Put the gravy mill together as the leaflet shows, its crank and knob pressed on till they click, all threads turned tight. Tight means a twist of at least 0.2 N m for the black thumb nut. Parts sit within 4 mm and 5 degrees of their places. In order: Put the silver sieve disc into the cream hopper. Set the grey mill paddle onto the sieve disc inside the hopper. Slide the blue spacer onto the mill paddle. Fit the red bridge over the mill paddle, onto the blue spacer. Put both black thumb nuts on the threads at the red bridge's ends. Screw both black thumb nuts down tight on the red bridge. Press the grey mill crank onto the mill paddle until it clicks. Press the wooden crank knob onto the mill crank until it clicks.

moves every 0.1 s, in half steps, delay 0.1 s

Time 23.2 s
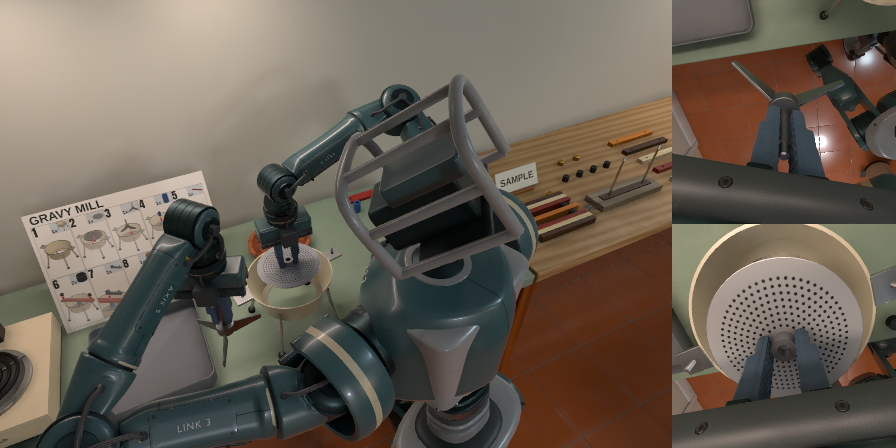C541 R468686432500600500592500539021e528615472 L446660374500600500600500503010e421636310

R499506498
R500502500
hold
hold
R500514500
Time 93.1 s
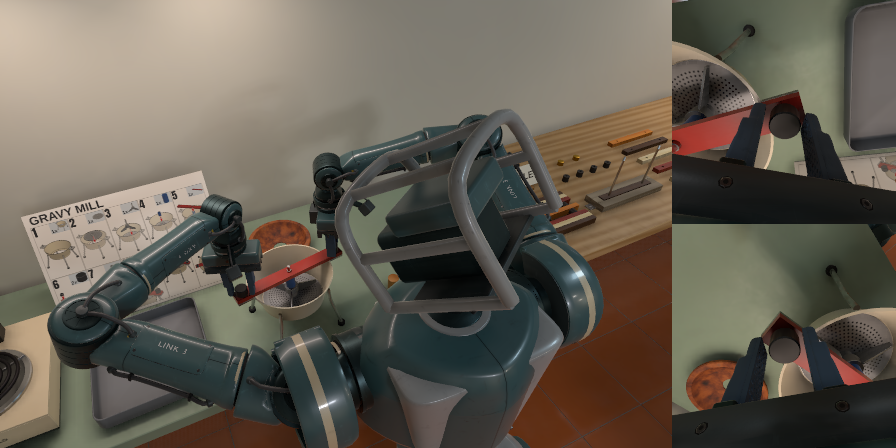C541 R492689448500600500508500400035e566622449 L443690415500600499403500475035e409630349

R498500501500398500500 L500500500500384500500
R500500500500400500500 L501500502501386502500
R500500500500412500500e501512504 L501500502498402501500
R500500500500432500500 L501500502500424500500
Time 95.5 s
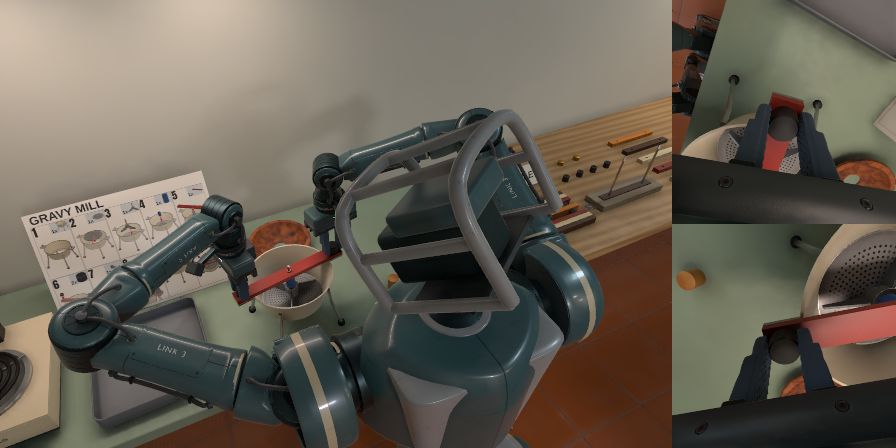C541 R492689447501600500409501460026e564613444 L442690415499600499457500590026e408633349

R497502502501602502500 L505500504501616497500
R498502504500602500500 L505500504499614498500
R498502504500602500500 L505500504499614498500e499502503
R498502504500602500500 L505500504499616498500
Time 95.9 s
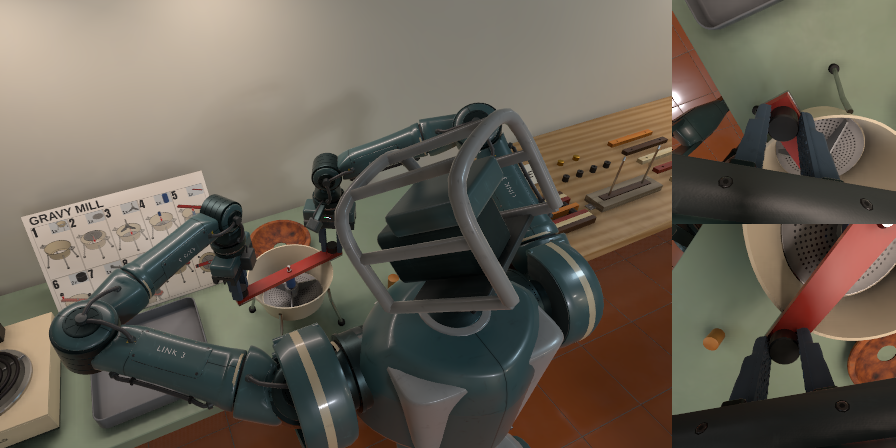C541 R492689447500600499405501532026e561609440 L443690415499600500537501593026e408635349

R499502503502602499500 L504500502499616498500
R499502503502600499500 L504500502499616498500
R499502503500598500500 L503500501499612498500e499504503
R499502503500586500500 L503500501499598498500
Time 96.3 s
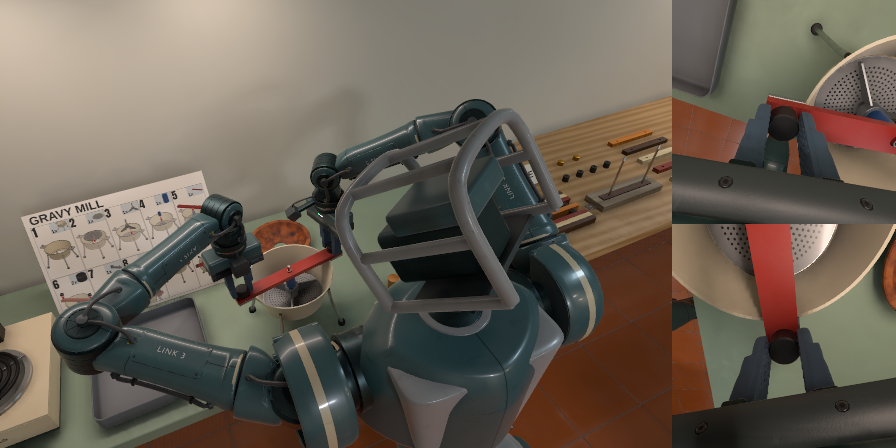C541 R492689448500600500450501587026e559604435 L443690416500600499593500536027e407637350

R499502503502570499500 L503500501500580500500
R501502502502552499500 L501500502500558500500
R501502502501536502500 L501500502500540500500
R501502502500524500500 L500500500500528500500
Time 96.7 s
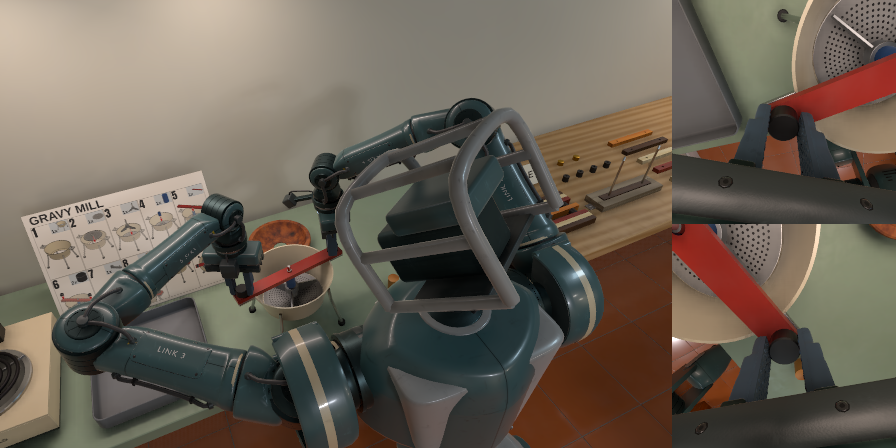C541 R492689448501600500493500600026e557601431 L443690416500600499599500486026e407637350

R500502500500516500500 L500500500500518500500
L500500500500510500500
hold
hold
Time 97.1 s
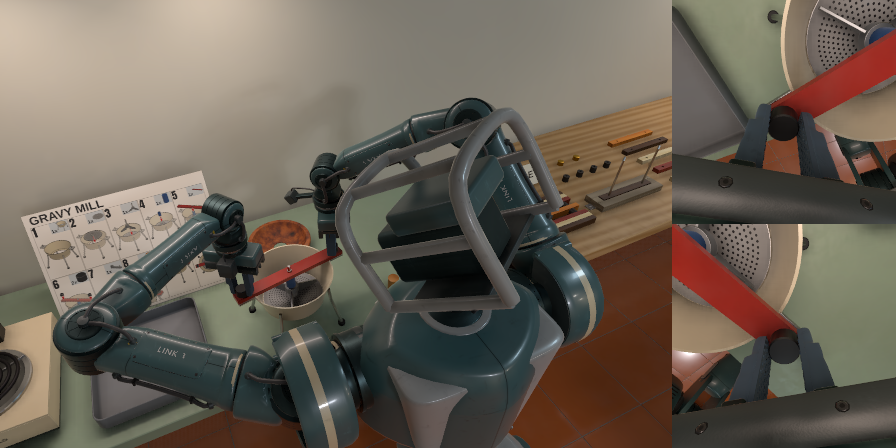C541 R492689448500600500502500600026e556601431 L443690416500600499597500476026e407638350

R500502500500502500519 L500500500500502500522
hold
hold
hold
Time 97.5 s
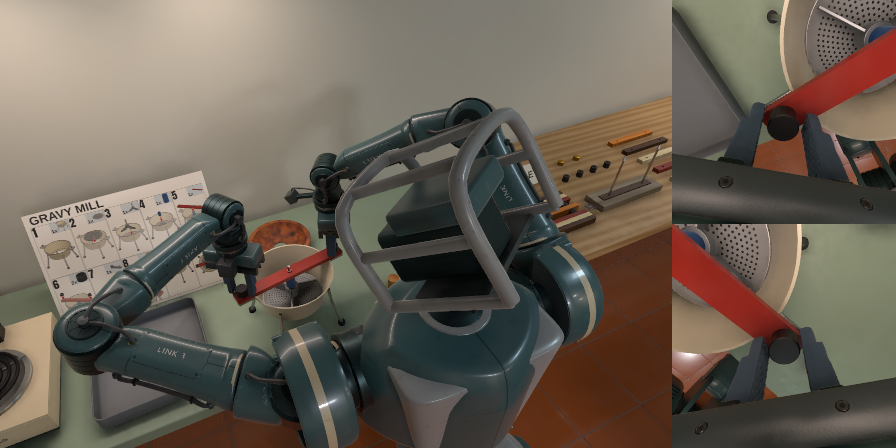C541 R492690448500600500502500600040e556601431 L444690416500600499597500476045e407638350

hold
hold
R498498501 L500498500
R498488501 L500488500
R500476500 L500474500
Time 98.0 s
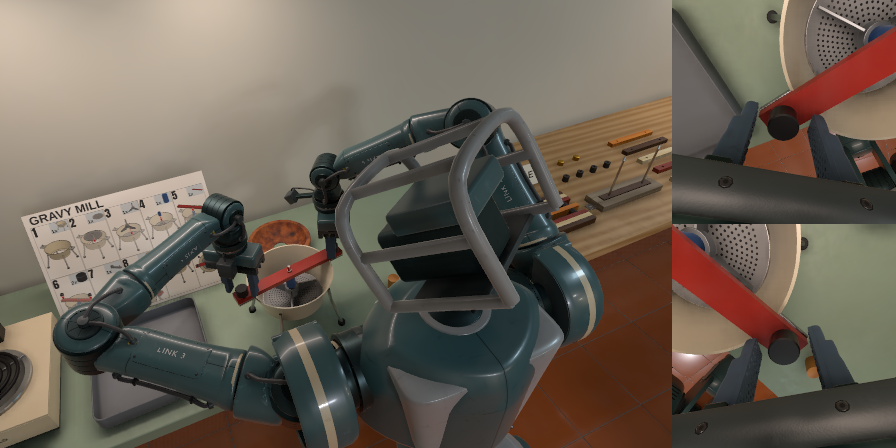C541 R492689448500600500502500600045e556601430 L443689416500600499597500475048e407637350

R506466501500498500500 L506464501
R514466503500496500500 L515462504500498500500e507480510
R534478508500490500500e534482496 L537468516500496500500e514472527
R558492511500484500500 L560476524500494500500
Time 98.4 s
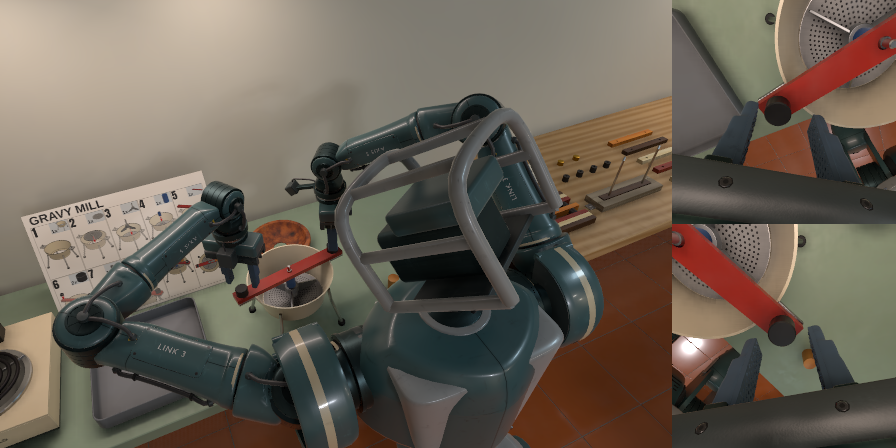C541 R494683448500600500500500600045e559599430 L446682416500600499597500476048e408635351

R582508517500474500500 L585482532500490500500
R596520519500466500500 L600484536500488500500
R604528521500454500500 L606486539500486500500e545468580
R607532522499444498500e602520537 L605486540500482500500e554466579
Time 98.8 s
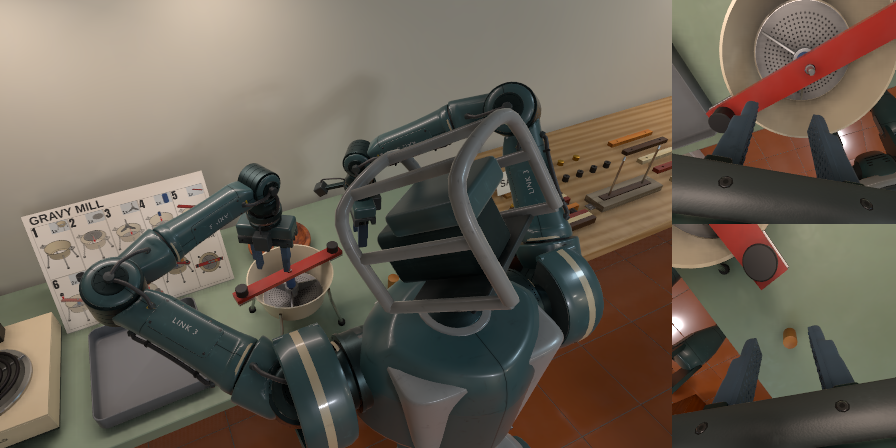C541 R514686452500600500474500597045e578596434 L467678425500600499599500485048e417627369

R607534519499432498500e621552553 L605484540502478499500e562466576
R606536520500422500500e634582558 L605484540502474499500e568470572
R602536522500416500500e636602547 L606490539502472499500e575476570
R602538522502416499500e625600526 L605500537499472498500e580482567
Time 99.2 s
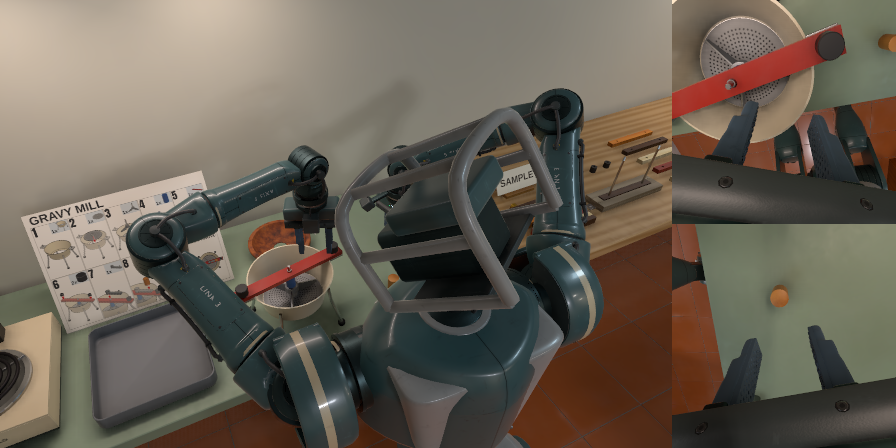C541 R536694456500600499427500568045e605611445 L489675433500600500600500503048e431621385

R600538522502414499500e615594506 L600520536499472498500
R601538521502414499500e605580487 L595542537502472499500
R604538521502418499500e603576471 L586564533502474499500
R606536520499424498500e594570460 L578574529502476499500
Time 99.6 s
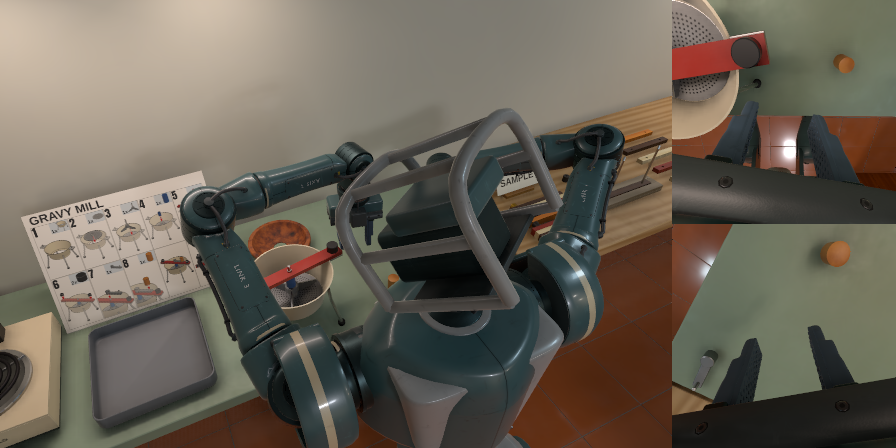C541 R558702461499600500401499514045e629629443 L510683441500600499597500523048e448621398

R606534520499434498500e587566450 L570582528502480499500
R604534521502444499500e580566443 L566586525500484500500
R598530520502458499500 L560584524500488500500
R589524517499468498500 L553576522502490499500
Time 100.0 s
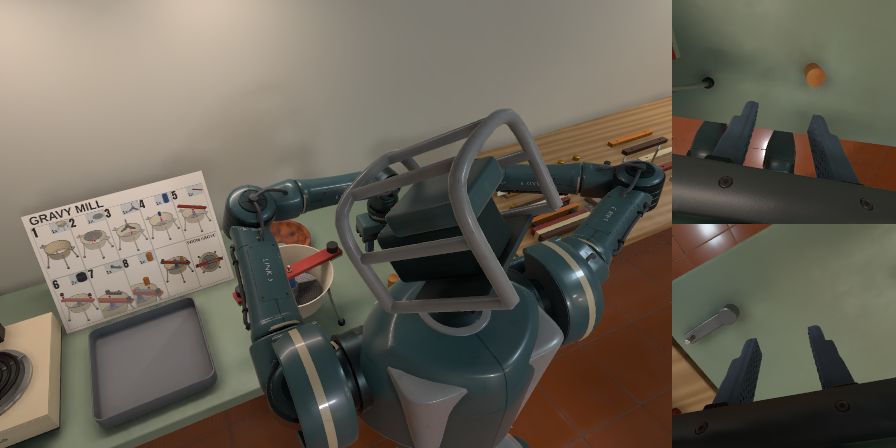C541 R580709465500600500404500473045e646643431 L524701446500600499593500535048e461630407

R569518513499478498500 L540560516502492499500
R550514509502486499500 L527546511
R531510506502492499500 L517528508500498500500
R518506505500494500500 L511516505
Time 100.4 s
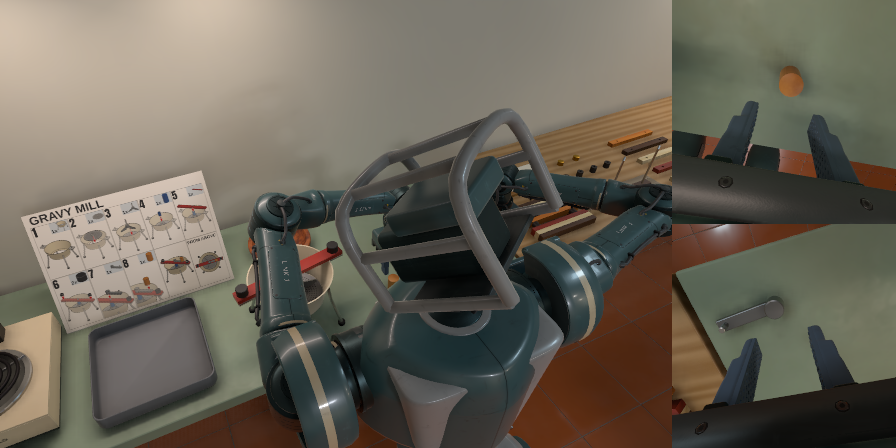C541 R592712467500600500408500461045e652648424 L531711449500600499592500539048e469636410

R508502502 L506508501
hold
L500500500
hold
R500502500 L498500501
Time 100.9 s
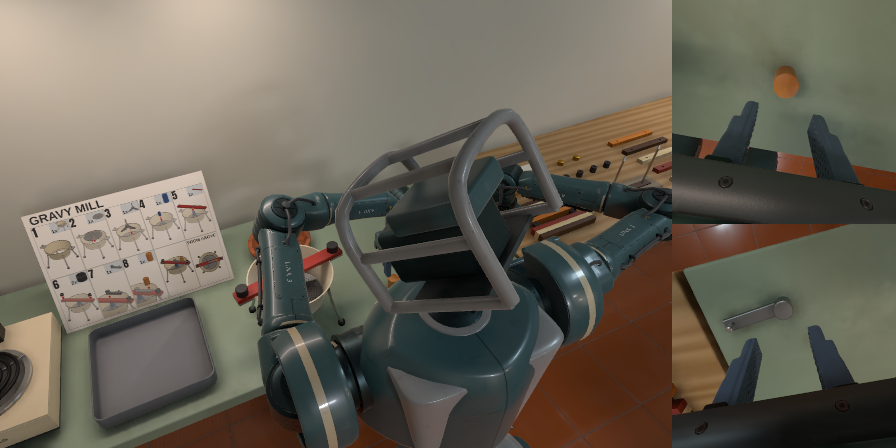C541 R593713467500600500408500460045e652649423 L531712449500600500592500539048e469637411

R501512497 L495510506
R502528492 L490526514503498501500
R504548488 L491548518
R503560491502500499500 L491562516
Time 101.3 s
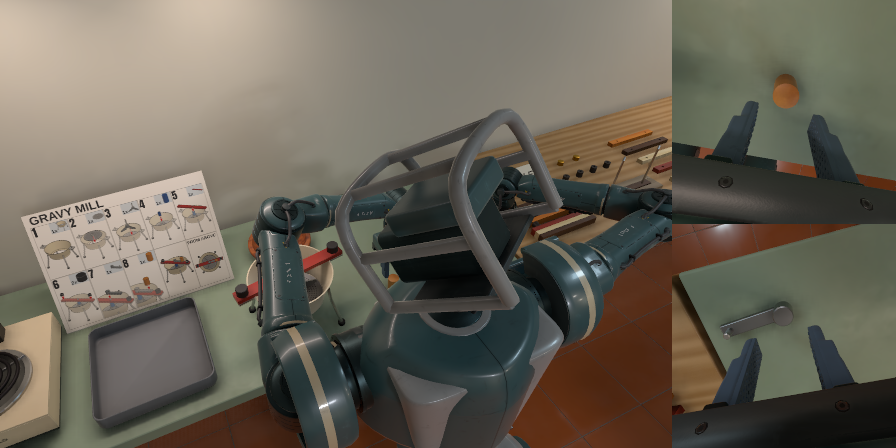C541 R593718466500600500408500460045e653650423 L530717451500600501592500540048e470640411

R503558493 L496562508
R501548497 L498550504
R500532500 L500534500
R500518500 L500520500
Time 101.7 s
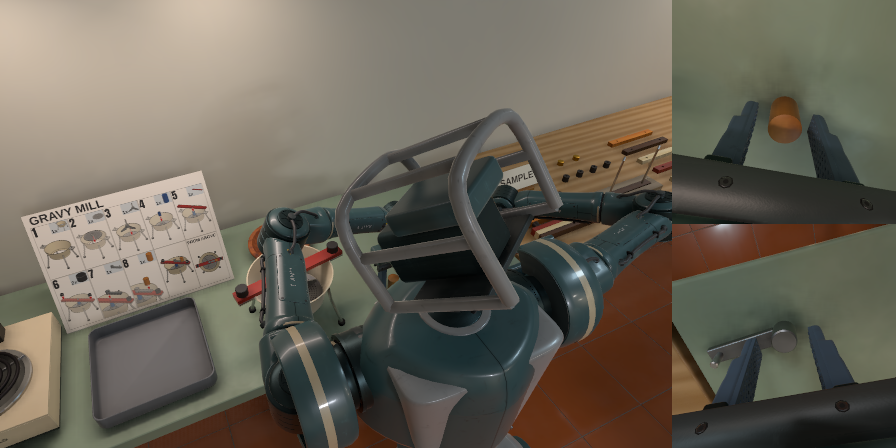C541 R594728465500600500408501460045e652651424 L529728452500600501592500540048e471646412

R500508500 L500508500
L500502500
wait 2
R500500500500500500469 L500500500500500500470
hold
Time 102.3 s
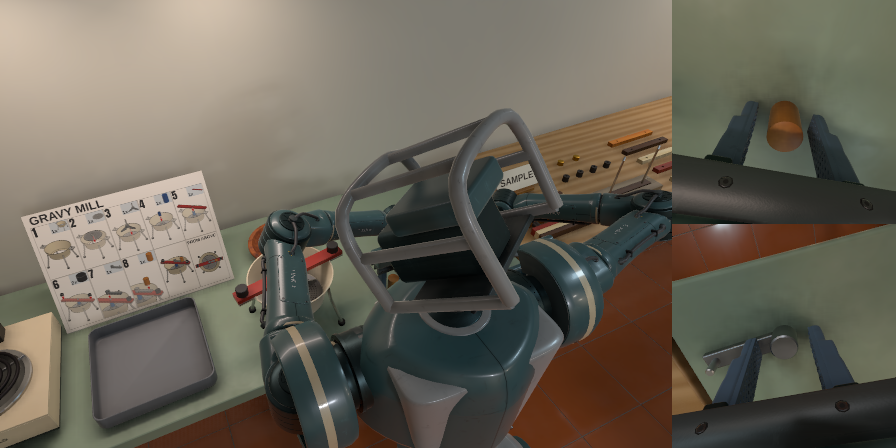C541 R594729465500600500408501460045e652651425 L529729452500600501592500540048e471647412

hold
hold
hold
hold
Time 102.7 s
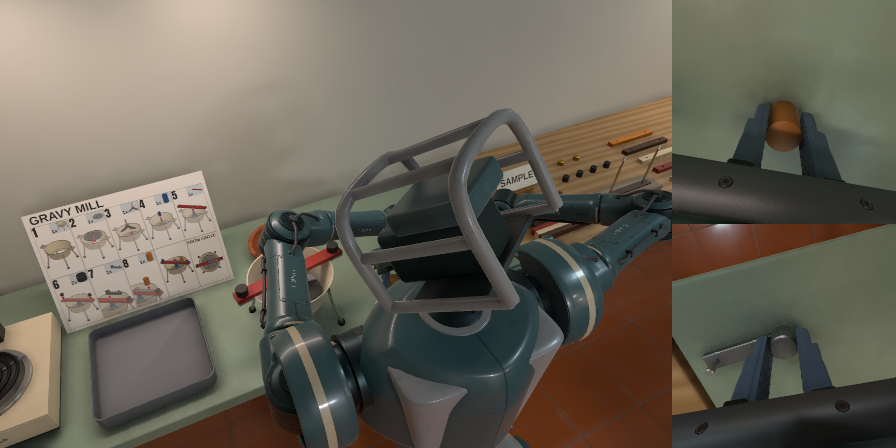C541 R594730465500600500408501460023e652651425 L529729452500600501592500540027e471647412

R500492500 L500492500
R500478500 L500478500
R493464497 L495462496
R481456494 L488450489500502500500
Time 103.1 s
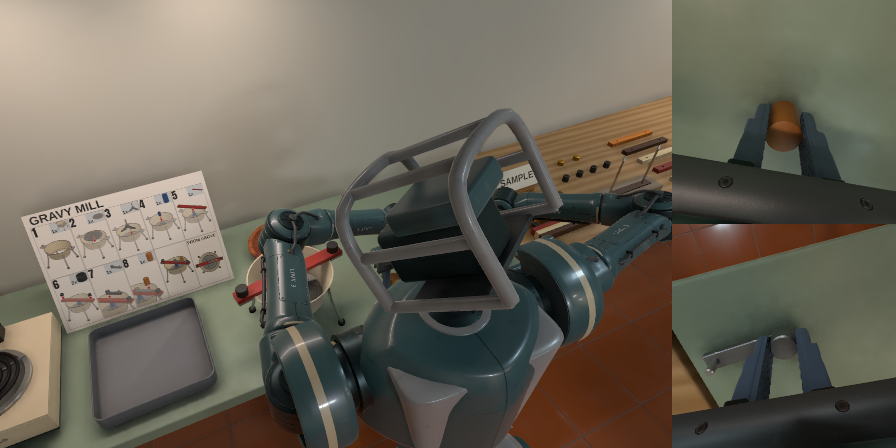C541 R594727465500600500408500460023e652651424 L529726452500600501592500540027e470645412

R462446490 L477436477500506500500
R443436483 L464422464500508500500e452440479
R425430479500498500500 L454414454498510501500
R415432475 L448414448498512501500
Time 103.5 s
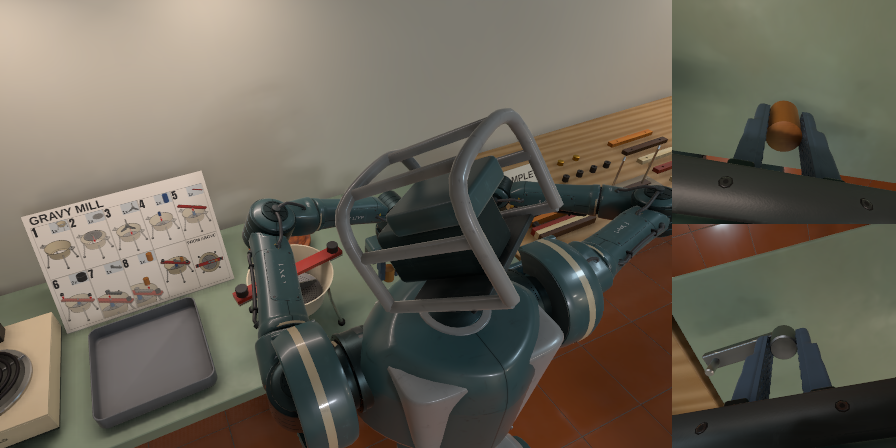C541 R584714462500600501408501460023e648646429 L523712447500600501593500536027e460633408

R410434474 L443418445498516501500
R406438472 L440420444497520499500
R403440472498498501500 L438422441499522498500
R402446473 L436428437500522500500e428462438
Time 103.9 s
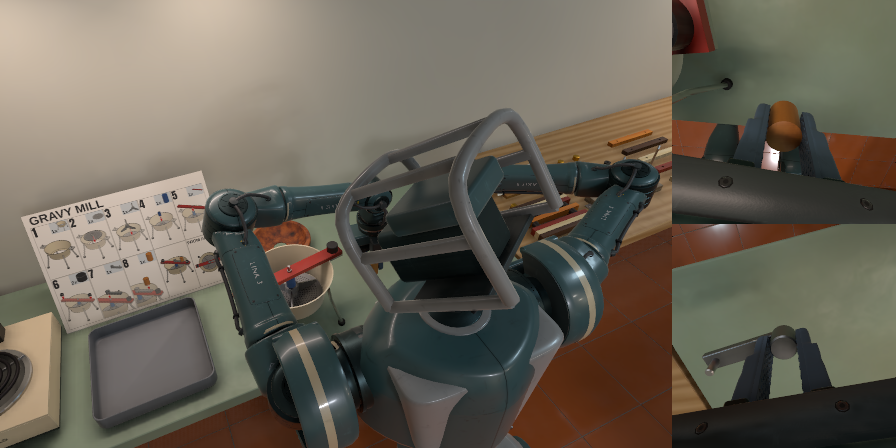C541 R565701457500600501409501459023e635637441 L511694435500600501597499524027e444623397

R400450471500498500500 L432436433498524501500e430470434
R398452471500498500500 L428444430498524501500e429480428
R396456472 L424456428498524501500e426492420
R395462470498498501500 L421468423498522501500e427502414
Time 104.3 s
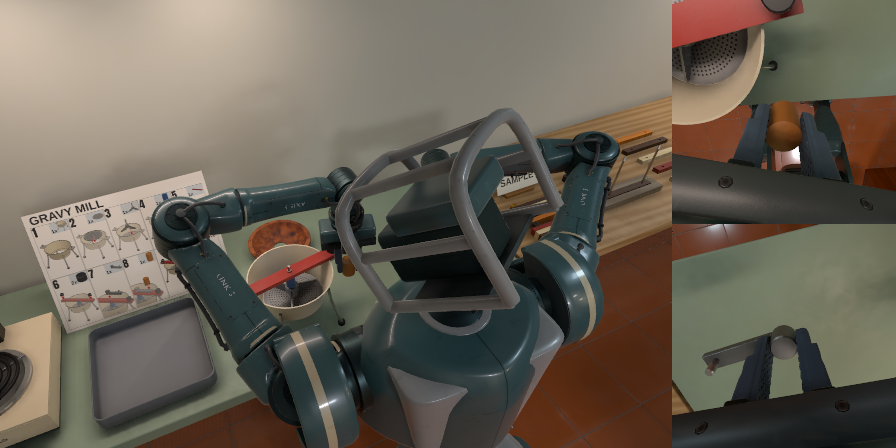C541 R543690451501600500409501458023e614627449 L497681421500600501600500507027e429619381

R395466470 L420482422498520501500e427512407
R394468468501498502500 L417494421497516499500e430524400
R392472470 L419502424497514499500e437532398
R392476470500498500500 L424508428498510501500
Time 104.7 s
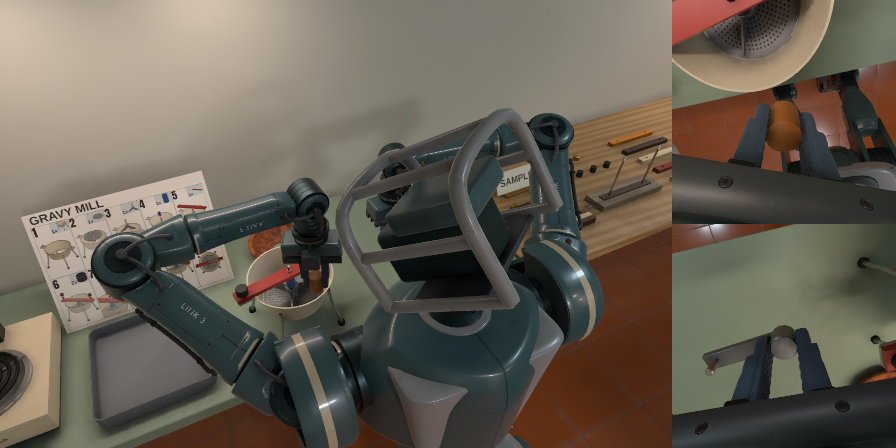C541 R521683444501600500410501457023e591620452 L480677405501600501600499494027e415623360

R392480470 L438512438498508501500
R392482470 L454512454
R391484468501498502500 L468508471498502501500
R391488468 L480504482
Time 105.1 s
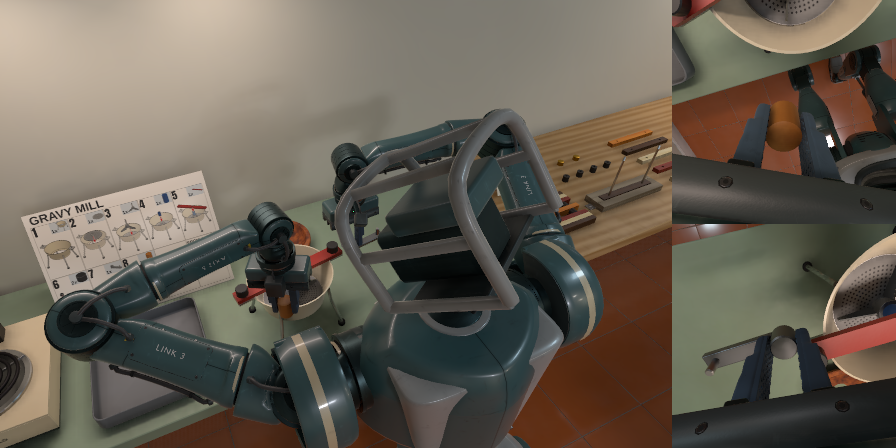C541 R498678438501600500410501456023e568619448 L468679393501600500599499489027e408630345

R393492471 L489502491500502500500
R400496474
R418502479
R440508483
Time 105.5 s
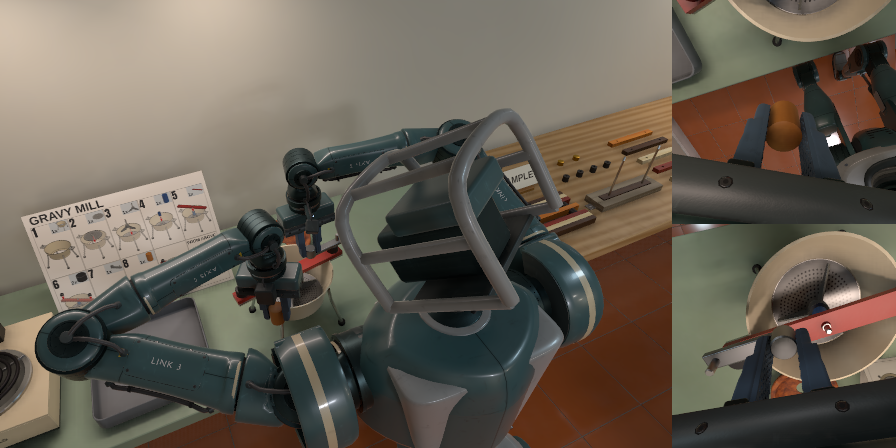C541 R476677431501600500410501455023e547621440 L466680391500600500599500488027e408631343

R462510490498498501500
R478510496
R490508500
hold
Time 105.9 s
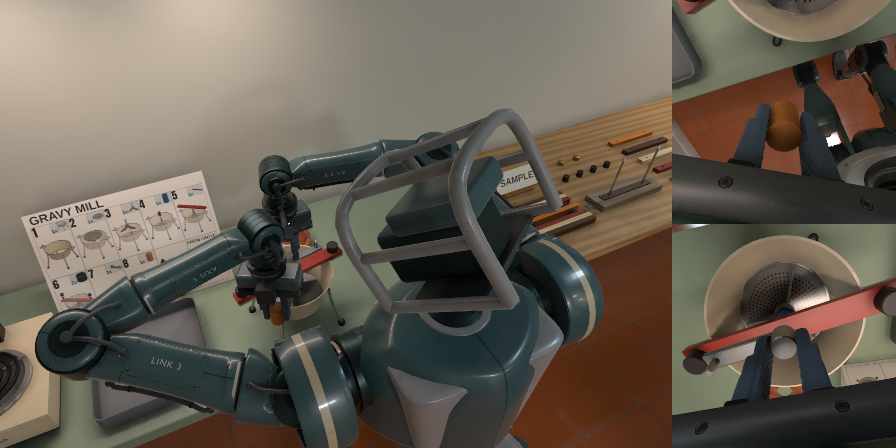C541 R468679429501600500411500455023e542623437 L466680391500600500599500488027e408631343

hold
hold
R498506511503502501500
R499514520
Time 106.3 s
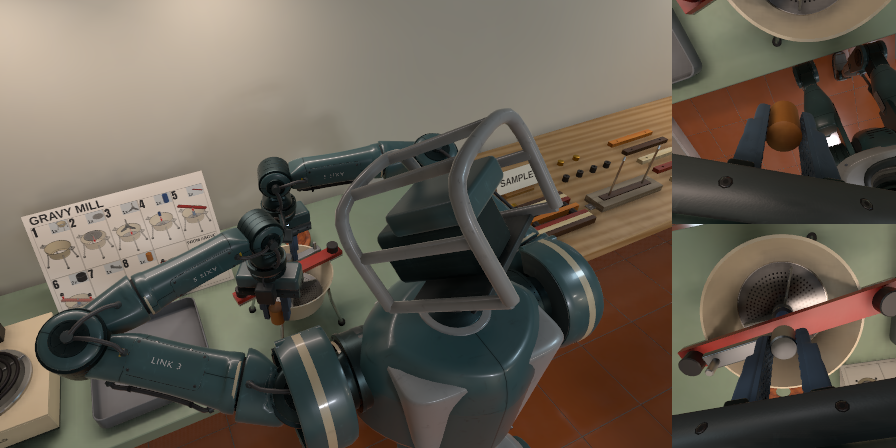C541 R468680430500600501411501455023e542623437 L466680391500600500599500488027e408631343

R500518517502500499500
R498518508
R498516501
R500516500
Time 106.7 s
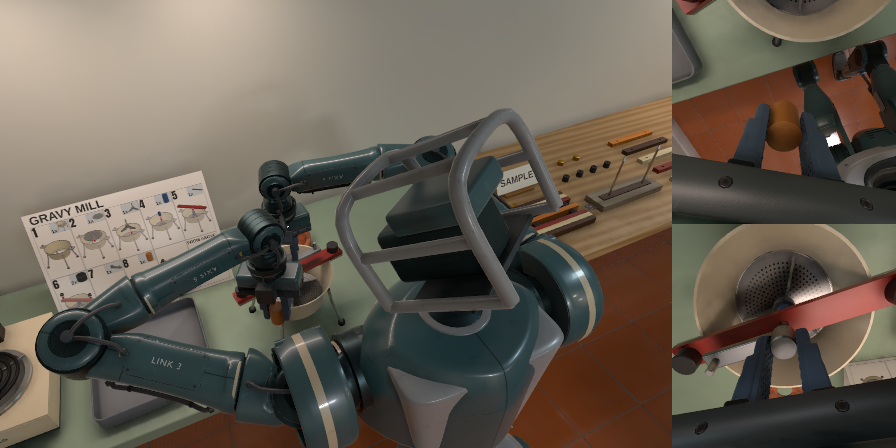C541 R468683432501600501411501455023e541625438 L466680391500600500599500488027e408631343

R501518502
R501522502
R500524500
R500526500
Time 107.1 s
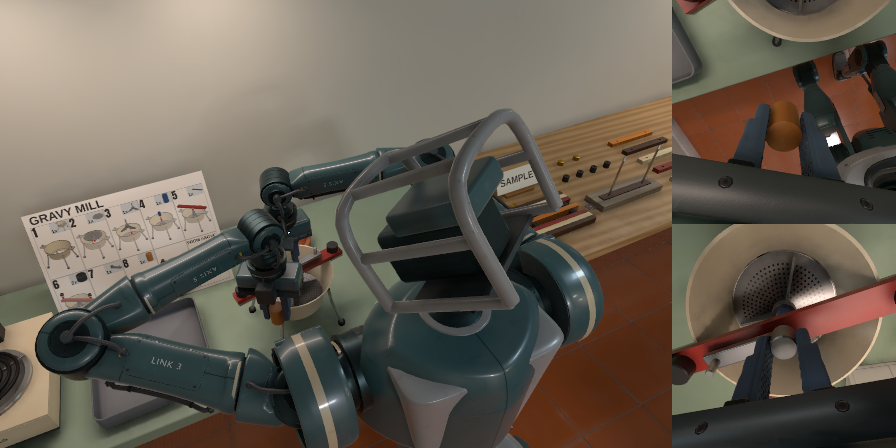C541 R468687432501600501411501455023e541627438 L466680391500600500599500488027e408631343

R498530501
R498534501
R498534501500500500500
hold
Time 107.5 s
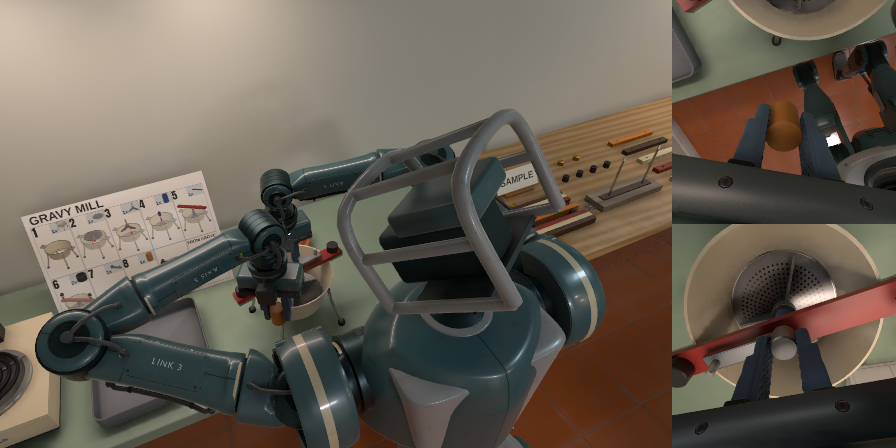C541 R468687432500600502410501456023e541627438 L466680391500600501599500488027e408631343

hold
R498526501
R498518501
R498508501
R500500500
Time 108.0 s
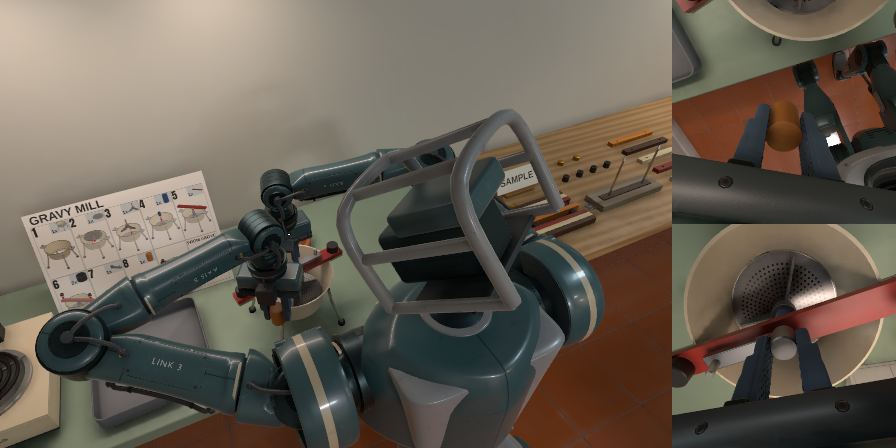C541 R468687432501600502410501456023e541627438 L466680391500600500599500488027e408631343

R500496500
R498492501 L500500500
hold
hold
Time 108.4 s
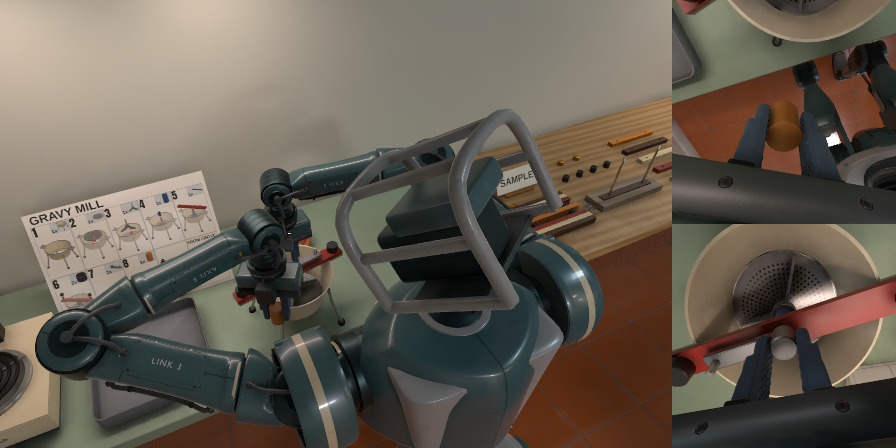C541 R468687432501600501411501455023e541627438 L466680391500600500599500488027e408631343

hold
R500494500500500500517
hold
hold
R500500500
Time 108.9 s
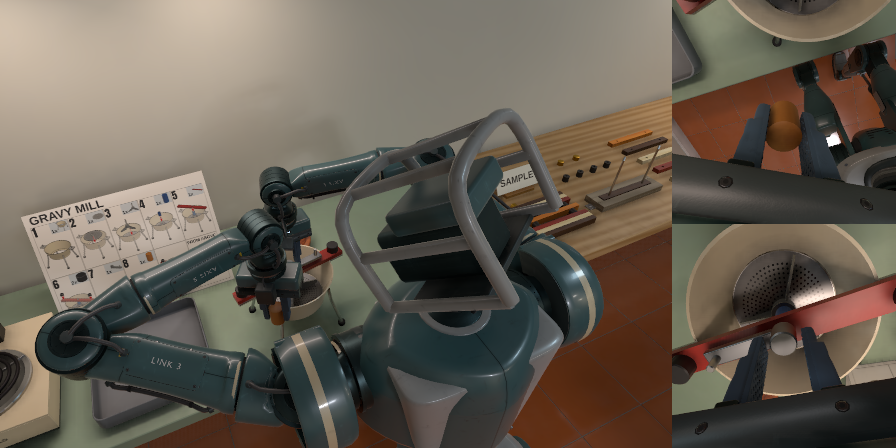C541 R468686432501600501410501455040e541626438 L466680391500600500599500488027e408631343

hold
hold
R500494500
R500484500
R502470499
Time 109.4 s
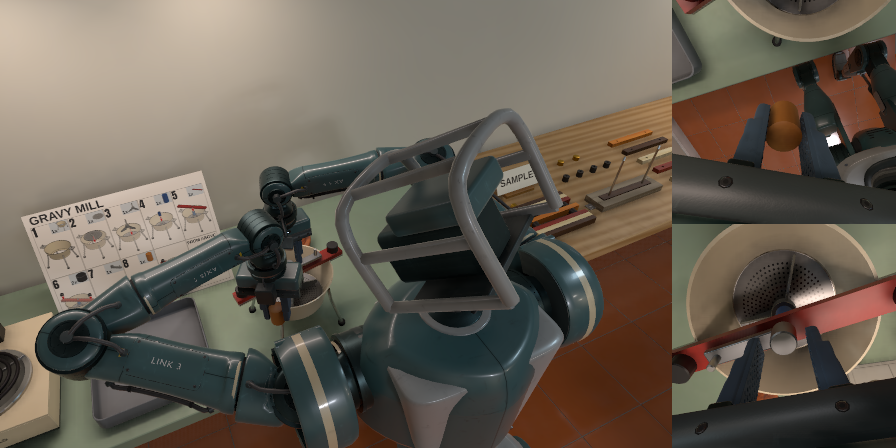C541 R468685433501600501410501455040e541626438 L466680391500600500599500488027e408631343

R506458501
R522456507
R545462516
R569472523 L503500508
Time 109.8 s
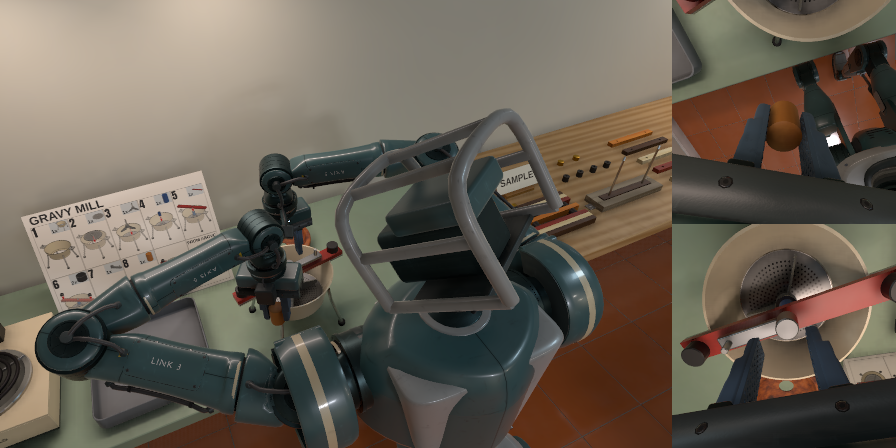C541 R471677433501600501411501455040e546621439 L466680391501600500599500488027e408631343

R591478530 L507498517
R600486533e600476536 L511496534
R604492535500500500500 L516492552
R606496534 L521486570e523472566
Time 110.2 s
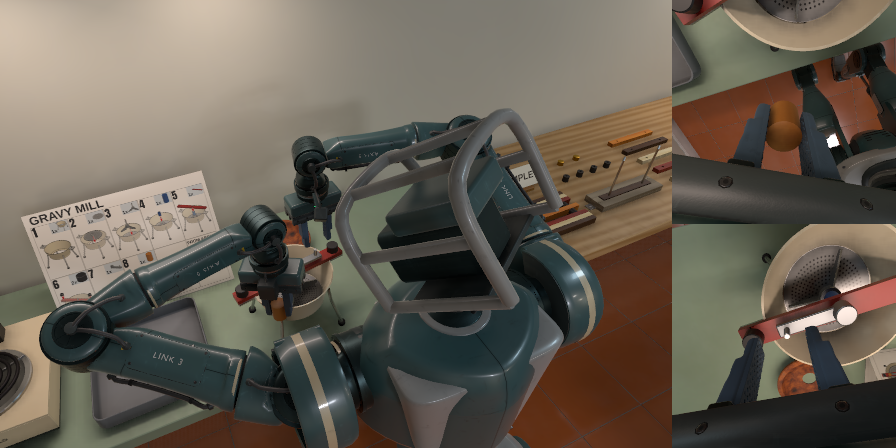C541 R490673440500600502411501455040e567617447 L468679396500600500599500488027e409629350

R606500534 L527480586e533468577
R606498534 L530472593e540470579
R606496534 L531466595e543474577
R600492533 L531468595e548478574
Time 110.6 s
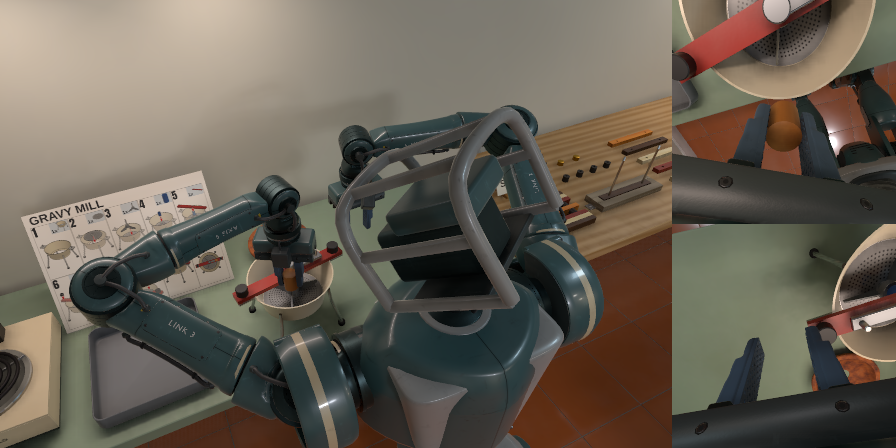C541 R512672447500600501411501455040e589618451 L473675414500600500599500488027e417623367

R591490530 L530478598e551486574
R575492524 L530494593e550494570
R557492519 L526506584
R538494513 L520516569
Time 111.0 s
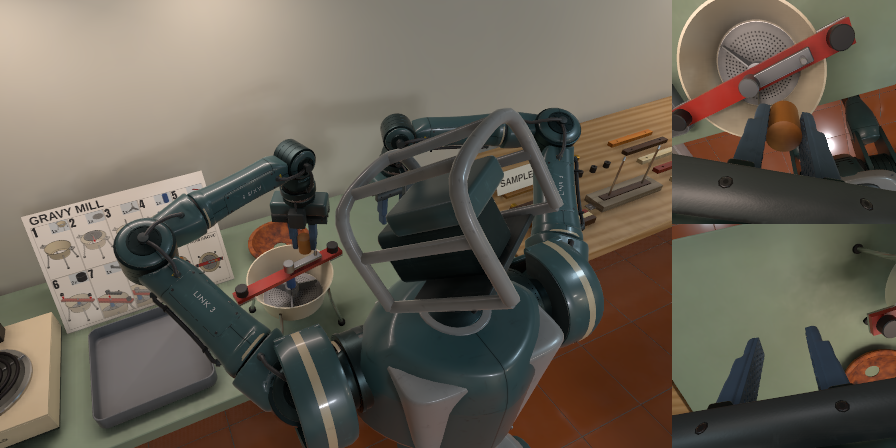C541 R530671453500600501411500455040e606620449 L480671434500600500599500488027e428621382

R522496507502500499500 L513516551
R509498503 L508512533
L506508520
L504504509
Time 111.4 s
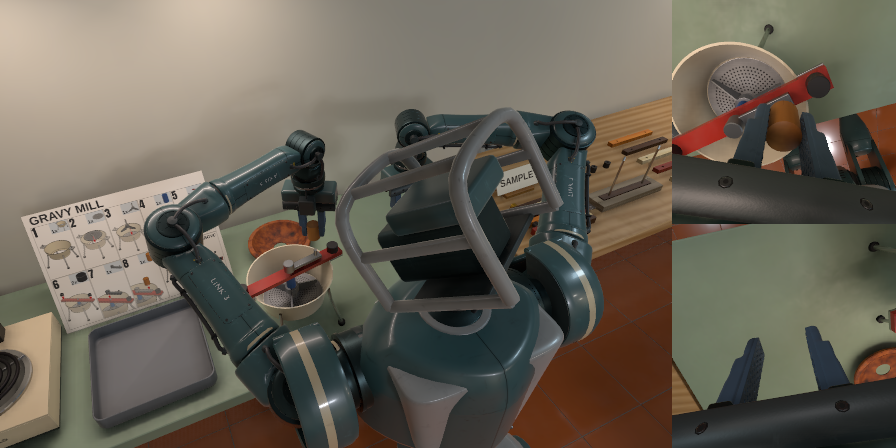C541 R534670454500600502411501455040e608620449 L482674444500600500599500488027e433623388

R500500500 L501502504
hold
hold
hold
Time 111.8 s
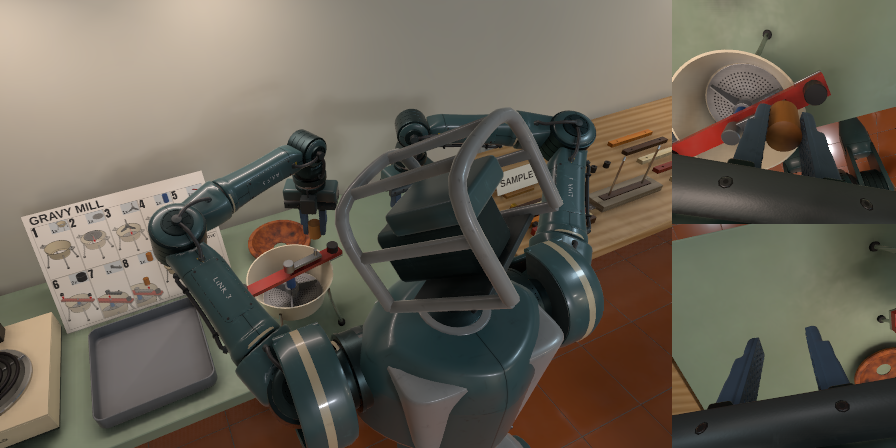C541 R534670454501600502411501455040e608620449 L483674445500600501599500488027e433623388

L498504487
L498510475
L496518476
L497522485497498499500
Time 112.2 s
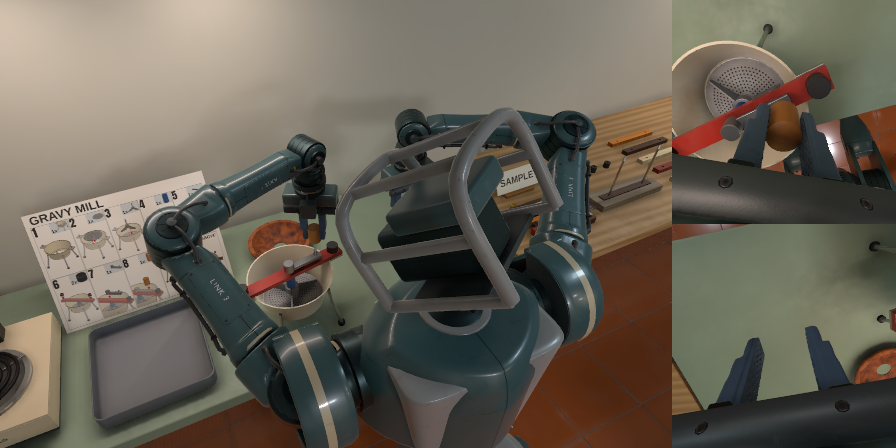C541 R534670454501600502411501455040e608620449 L482676442500600501599500488027e431623387

L498522494
L501518497
L500514500
L500514500
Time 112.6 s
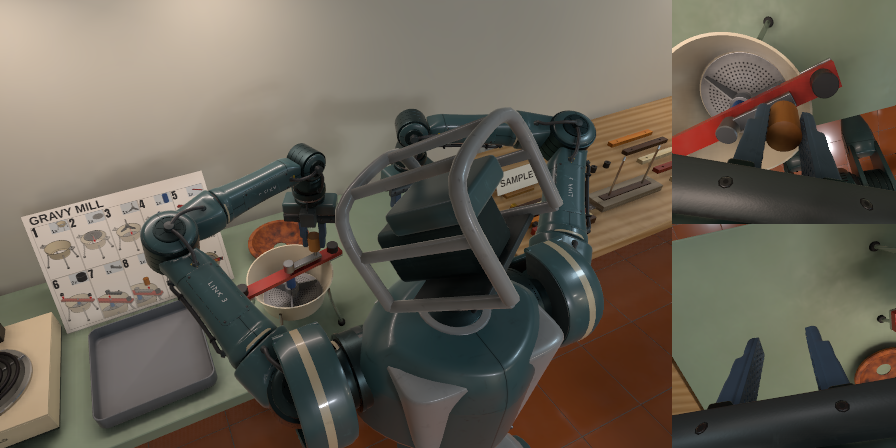C541 R534670454501600502411501455040e608620449 L482680441500600499599500489027e430625386

L500520500
L500524500
L500526500e501502502
L500524500e501502502
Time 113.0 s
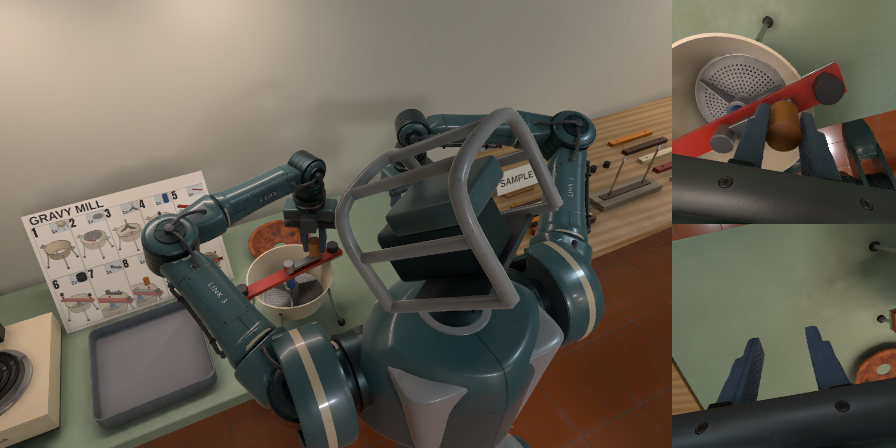C541 R534670454501600502411501455040e608620449 L482685441501600499599499489027e429627387

L500522500
L500526500
R499502503
hold
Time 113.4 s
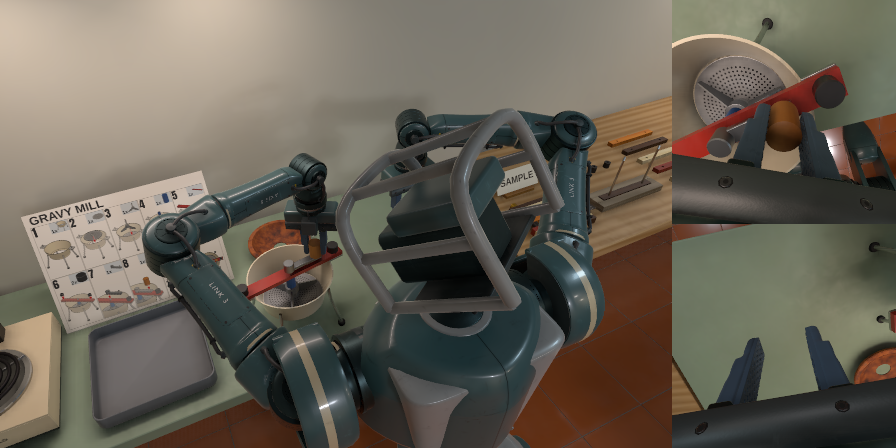C541 R535670454500600502411501455040e608620449 L482685441500600501599500489027e429627387

L499526498
hold
L499524498
L499514498
L499504498497498499500
L499496498
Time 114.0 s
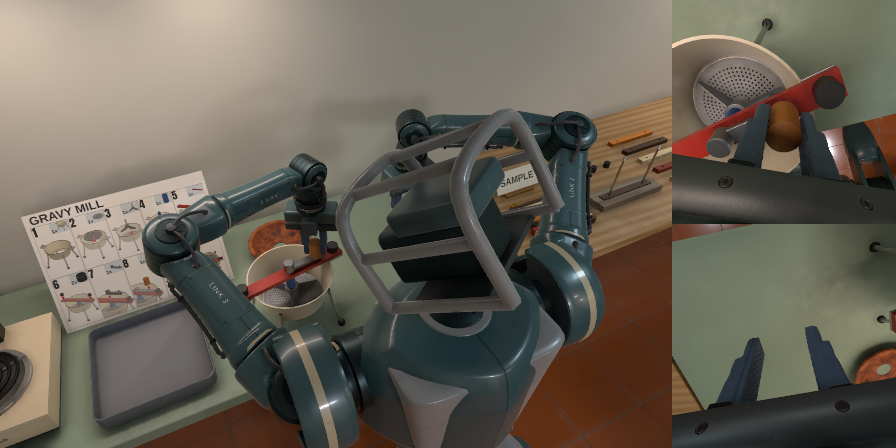C541 R535670454500600502411501455040e608620449 L482685441500600501599500489027e429627387

L499492498
hold
L500492500
hold
